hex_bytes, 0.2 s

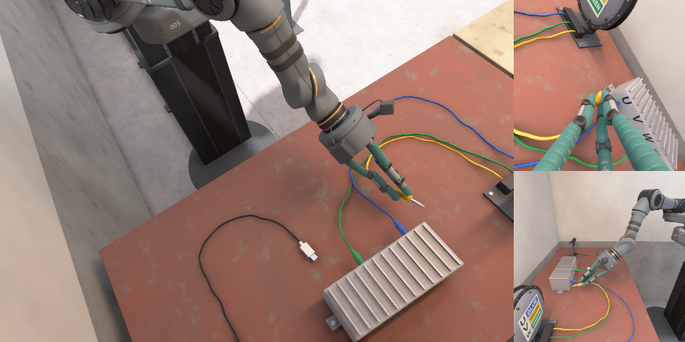R 181 716 315, 61 60 -51, 46 -80 -39, 16. Camera 789, -15 87 47, 99 16 0

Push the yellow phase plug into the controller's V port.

6077ED78E8057028CDFF3
